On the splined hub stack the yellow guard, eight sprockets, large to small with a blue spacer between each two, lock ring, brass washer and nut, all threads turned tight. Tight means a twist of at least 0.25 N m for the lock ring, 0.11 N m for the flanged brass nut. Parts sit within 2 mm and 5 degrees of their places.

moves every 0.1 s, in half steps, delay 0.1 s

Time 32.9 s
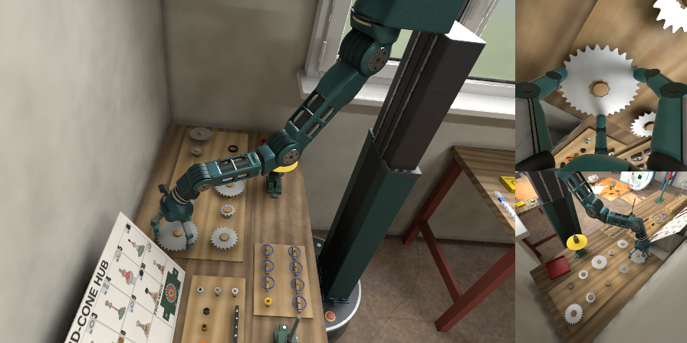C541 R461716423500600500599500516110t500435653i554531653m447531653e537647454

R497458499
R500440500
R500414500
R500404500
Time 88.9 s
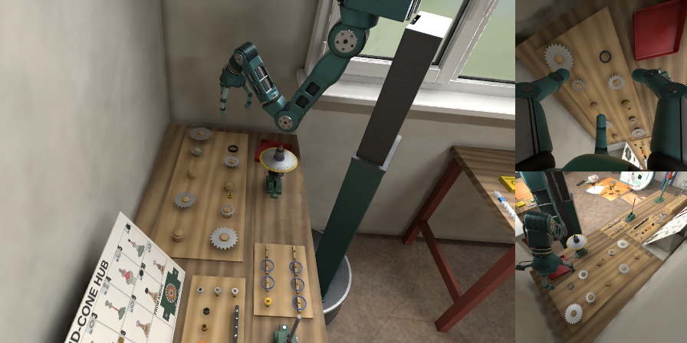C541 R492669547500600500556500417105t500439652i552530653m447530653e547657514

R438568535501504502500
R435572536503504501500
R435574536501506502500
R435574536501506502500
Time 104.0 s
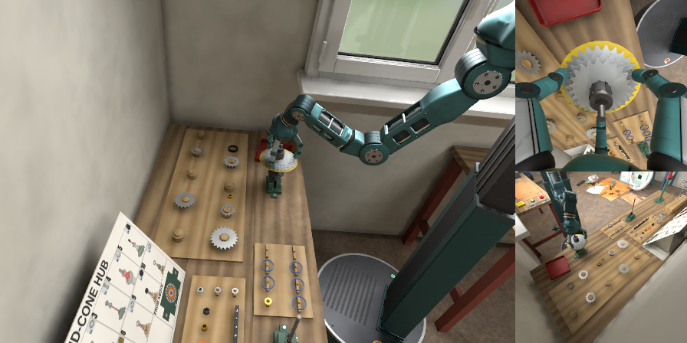C541 R542686495502600498555497417117t500431652i557533653m444532653e611650467

Rt500489501i514508500m489506501
Rt500495501m491505500
Rm493504500
Rt500499500m496502499
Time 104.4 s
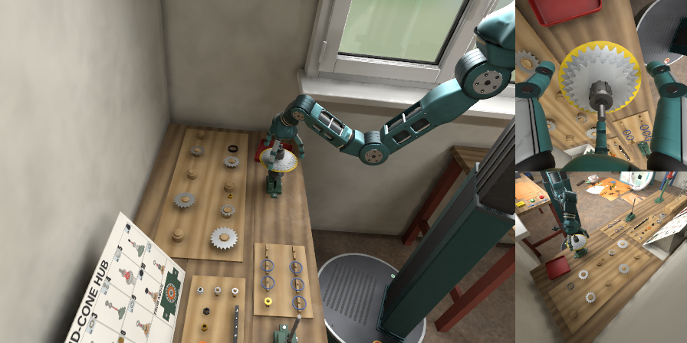C541 R542686495502600498555497417148t500416653i573542653m430541653e611650467

hold
R500492500501500502500t500510500i495497500m504498500
R500478500503500503500t500513500i491495500m509495500
R502460499503500503500t500511500i491495500m510494500
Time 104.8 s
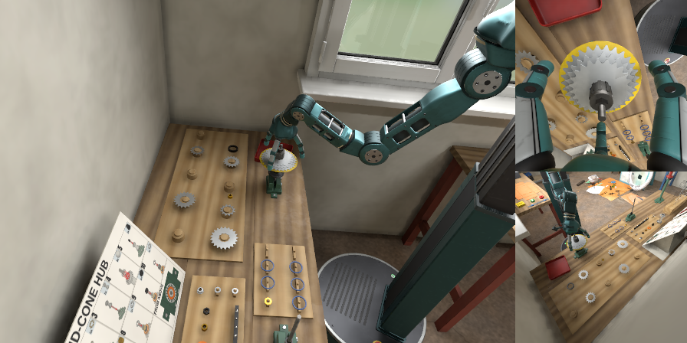C541 R542685495501600498555498416145t500421653i570540653m429541653e611650467

R501438497503500503500t500507499i492495499m509495499
R499424485503496501500t500505499i492495499m509495499
R496422461500488500500t500505500i491495500m510494500
R493440432499478498500t500505500i490494500m511494500
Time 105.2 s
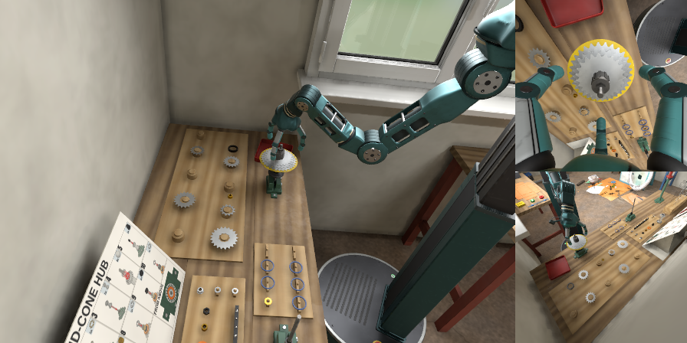C541 R542672493499600500557501418119t500432652i559534653m442534652e607648466

R489470406499470498500t500507500i490494500m511494500
R489504393499468498500t500507500i490494500m510494500
R490530390500466500500t500508500i490494500m511494500
R489544395500466500500t500508500i490494499m511494497
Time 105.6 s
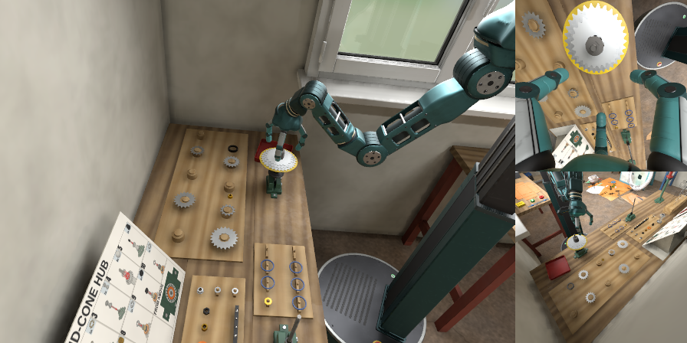C541 R539667473500600500572500431095t500440652i547527653m454526652e607648458

R490552397500468500500t500508500i490494495m510494493
R489554399498470501500t500508500i490494490m510494488
R489554399498470501500t500510500i489494486m509495487
R489554399498468501500t500512494i496498493m504498493
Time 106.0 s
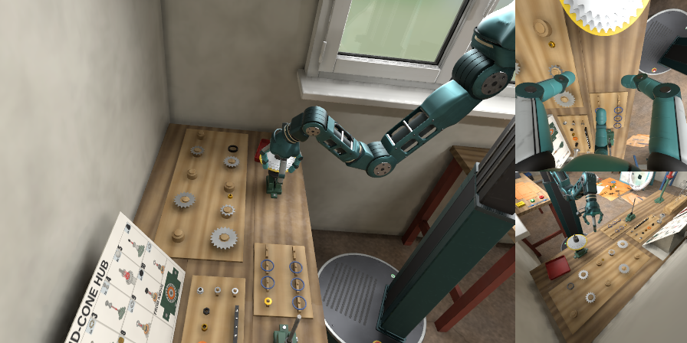C541 R537678452500600500586500449067t500450652i534519646m468518643e611651450

R491554398498468501500t500512490i496498493m503498495
R491554398498470501500t500511487i498499497
R489554399498472501500t500509494i497498498m502499498
R489552399498472501500t500505501i494497496m506497497
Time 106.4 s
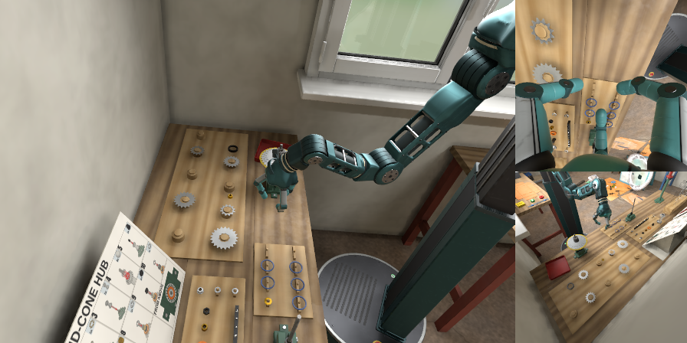C541 R535689431500600500595500470050t500465641i528516637m473516636e612650443

R489552399499472503500t500498502i499500499m500500501
R490552403499474503500t500501495m499501501
R490546414498476501500t500501497i498499500m501499500
R492536430498480501500t500499498i501501501m499501500
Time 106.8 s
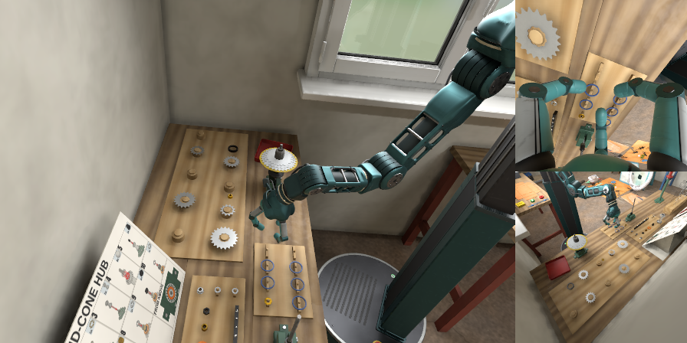C541 R533700411500600500599500488046t500467639i526515636m474515637e610647436

R492526447499486503500t500501498
R495518465499492503500
R497510482500496500500
R498504490
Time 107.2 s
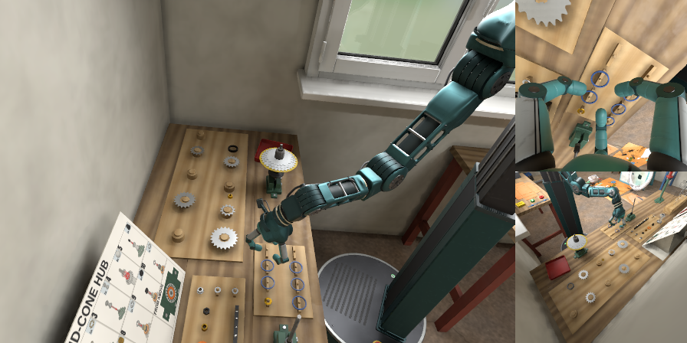C541 R532705401500600500600500497046t500468637i526515636m473515636e608645432

hold
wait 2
R501500502
hold
hold
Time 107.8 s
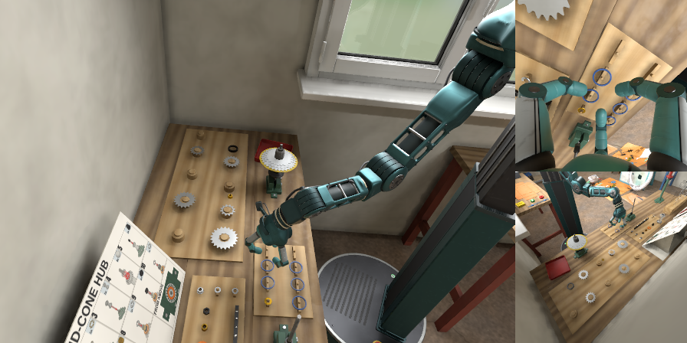C541 R532706400500600500600500498046t500469637i527515637m473515636e608644431

hold
R502516499500498500500
R503534501
R503556501
R501566502498500501500
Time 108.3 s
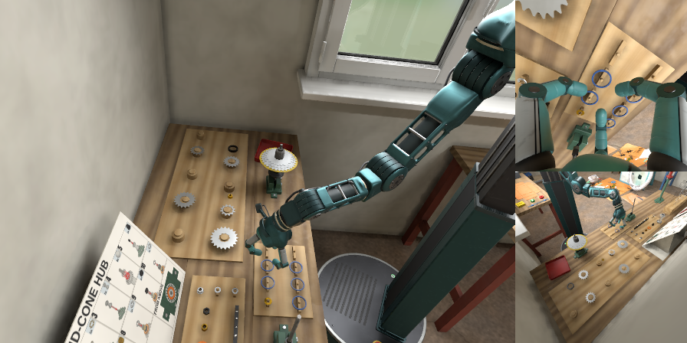C541 R532711400500600500600500499046t500469637i527515637m473515636e607644431

R501562502
R500546500
R500528500
R500514500
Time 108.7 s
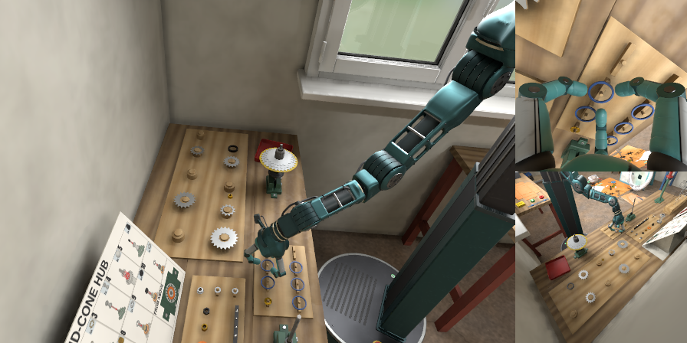C541 R533722400500600500600500499046t500469637i527515637m473515636e604641430

R500504500
hold
hold
Rt500504500i495497500m505497500
Rt500510500i490494500m509495500
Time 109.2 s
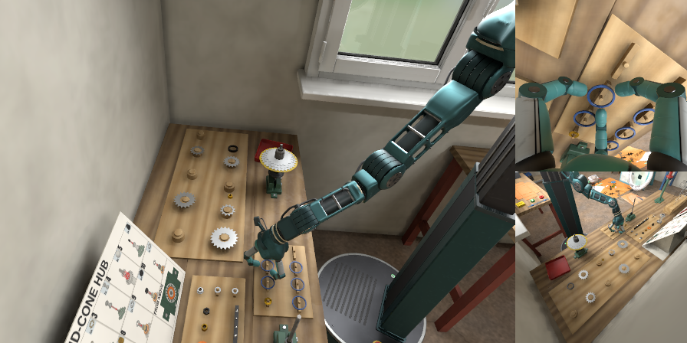C541 R532723400500600499600500499046t500469637i527515637m473515636e604641430

Rt500512500i489494500m510494500
Rt500502500i497498500m503499500
Rt500501497i495497495m504498496
Rm505497495
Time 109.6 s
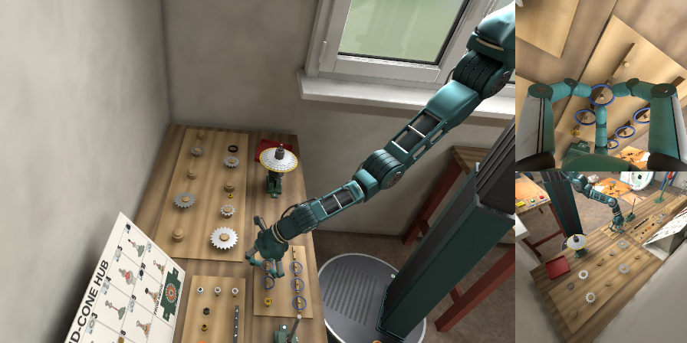C541 R532722400499600499600501499036t500474638i523513638m477513638e604641430

hold
hold
Rt500503499i494497497m506497497
Ri493496497m507496497
Rt500504498i493496496m507496496
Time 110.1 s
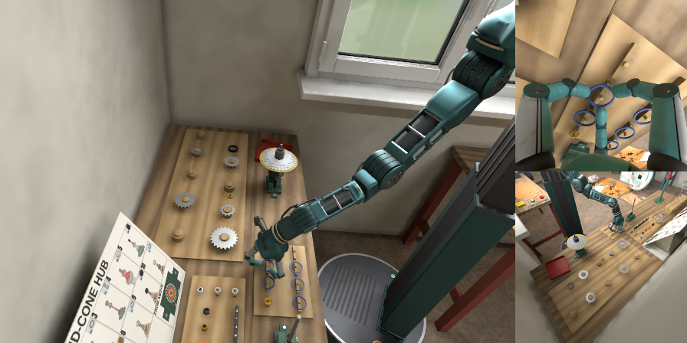C541 R533723400500600499600500499037t500474636i523513636m477513636e604641430

R500496500i492496496m508496496
R500486500t500505497i491495495m509495495
R499466503i490495495
R500444506t500506497i490494494m510494494
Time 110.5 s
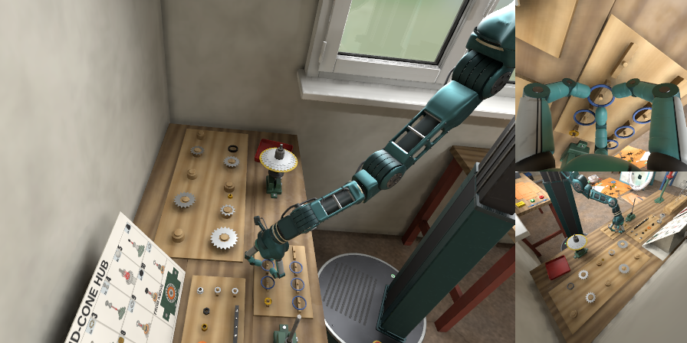C541 R533721400500600499600500499036t500474636i523513636m477513636e606643431

R503430525500504500500i489494494m511494494
R506424555500512500500i489494494
R508430583500518500500i489494494
R508438600502522499500
